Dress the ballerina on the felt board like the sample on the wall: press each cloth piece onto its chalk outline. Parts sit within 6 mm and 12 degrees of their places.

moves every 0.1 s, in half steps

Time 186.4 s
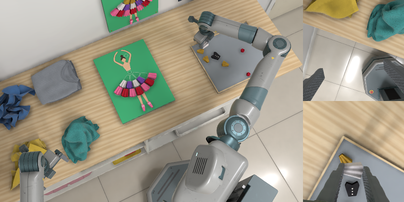C570 R566899480510599510568486572039e637828434 L401844298500600500558500581128e417790216

R364488430500550500500
R361492427500556500500
R363496425500560500500
R363498425500562500500
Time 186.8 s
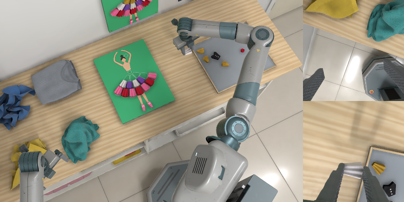C570 R543898468513599507587485547039e619823442 L401844298500600500558500581128e417790216

R363498425500562500500e364474534
R361498427500562503500e360474527
R361496427500560503500
R361496427500560503500
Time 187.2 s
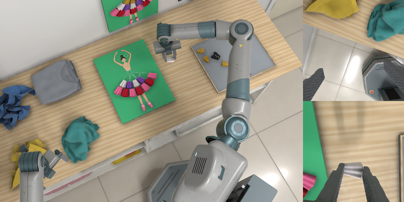C570 R520898456514599502598486515039e597818447 L401844298500600500558500581128e417790215

R361498427500556500500
R363502428500554500500
R370508432500546500500
R384514438501540501500e380500488
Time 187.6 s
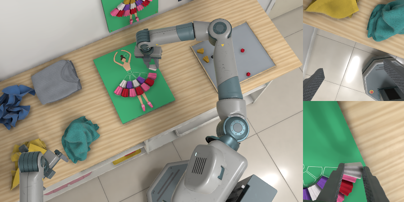C570 R497899445515599498598485485039e574817448 L401844298500600500558500581128e417790215

R412524452500530503500e408504488
R441528466500520503500
R470524482
hold
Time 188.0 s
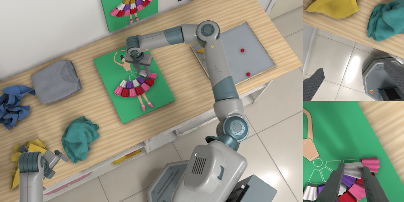C570 R487903440514599496596486474039e562818446 L401844298500600500558500581128e417790215

R499502499500502500500
R501498499
hold
hold
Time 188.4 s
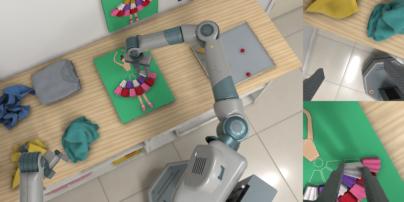C570 R487903440514599496595486474039e561818446 L401844298500600500558500581128e417790215

R501508499
R501520499
R503528497
R503530500
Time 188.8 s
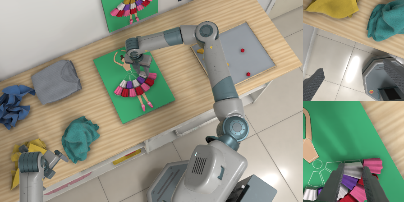C570 R487907440514599496595485474039e561820446 L401844298500600500558500581128e417790215

R503522500
R501516499
R501506499
hold
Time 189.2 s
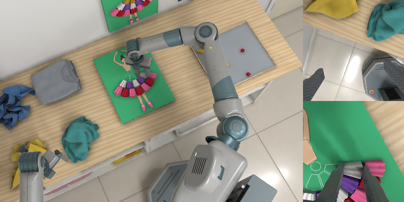C570 R487909440514599496595486474039e561821446 L401844298500600500558500581128e417790215

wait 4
R503498500
hold
hold
R503498500500500500510
R503498500500500500506
hold
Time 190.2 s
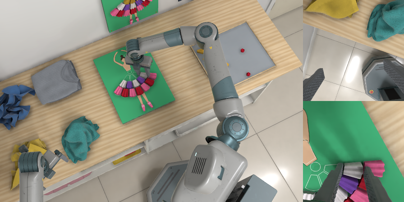C570 R487909440514599496595485474045e561821446 L401844298500600500558500581128e417790215

R501498499
R501494499
R501484499
R501480499501500504500
R501482499504500513500
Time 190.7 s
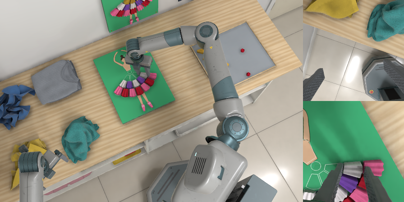C570 R487908440514599496595486474045e561821446 L401844298500600500558500581128e417790215

R497490500506500520478
R490498499506500523500
R487502499504500518500
R492502497503500511500
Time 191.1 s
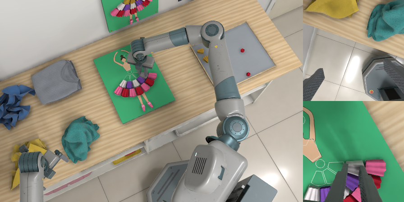C570 R486907440503600499596497474023e567821447 L401844298500600500558500581128e417790215

hold
hold
R501498499501500501483
hold
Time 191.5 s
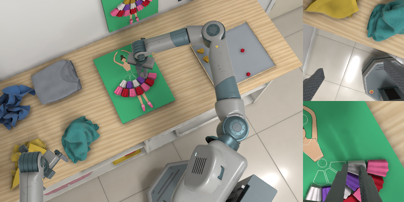C570 R485907440500600500596500474023e568821447 L401844298500600500558500581128e417790215

hold
hold
hold
hold
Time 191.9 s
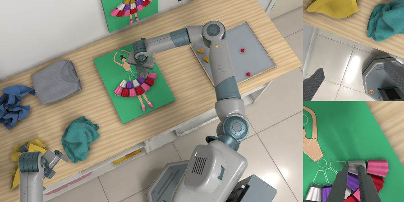C570 R485907440500600500596500474006e568821447 L401844298500600500558500581128e417790215

hold
hold
R501502499
R501510499
R501514499
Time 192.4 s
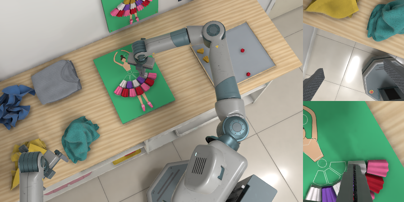C570 R485908440500600500596500474003e568821447 L401844298500600500558500581128e417790215

hold
hold
hold
hold
R501486499
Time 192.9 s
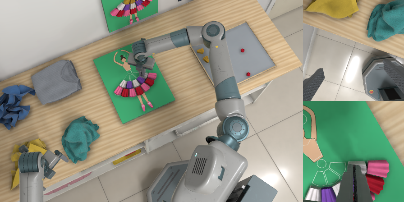C570 R485908440500600500596500474003e568822447 L401844298500600500558500581128e417790215

R504466501
R517446503499502501500
R540436506499502501540
R578448510500502503540
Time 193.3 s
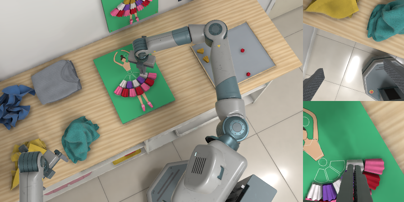C570 R487902440500600500596500473008e572819448 L401844298500600500558500581128e417790215

R613462517500502503540e615490504
R641482522501502504500e646498498
R658492525501502504500
R667500525501502504500
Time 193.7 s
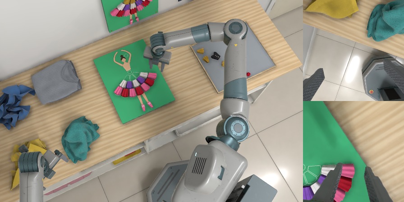C570 R508897444497600501596503472048e594818448 L401844298500600500558500581128e417790215

R671502526501504504500
R673502525501504504500
R671502526501504504500
R670502525500504506500
